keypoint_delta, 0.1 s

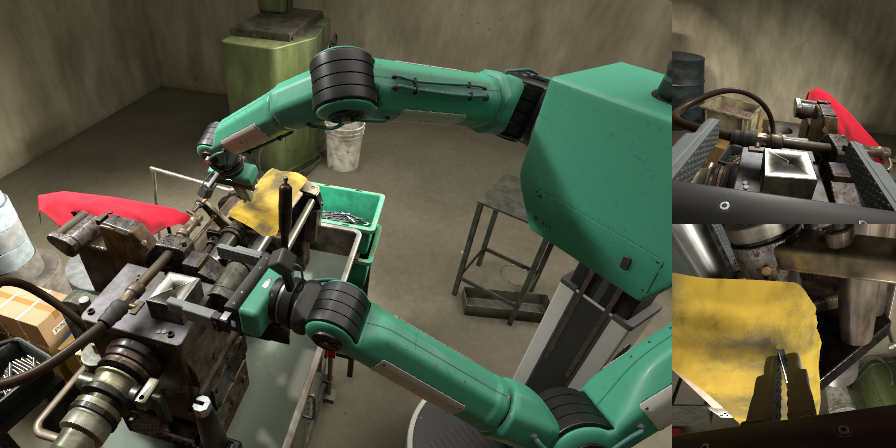R -210 620 924, 15 90 40, -94 1 33, 6. L -177 443 445, -94 3 35, 35 0 94, 110. Camera 1695, 2 61 79, 100 -4 0

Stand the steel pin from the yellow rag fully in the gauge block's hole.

R500480500504501499495501501 L500500500
